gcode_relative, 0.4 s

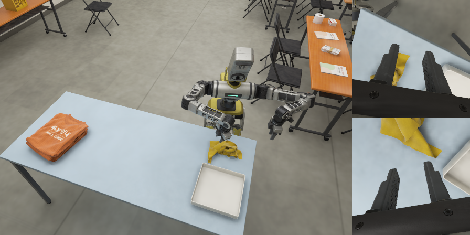R 438 -94 218, -20 -10 -97, 85 48 -23, 36. L 412 231 251, 0 0 -100, 100 0 0, 35. Base. Camera 1441 -289 1430, -69 -6 -72, -10 100 1

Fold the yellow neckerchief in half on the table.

T1 G91 G1 X-4.9 Y11.1 Z-28.0 A-1.3 B6.9 C13.2 S35.9
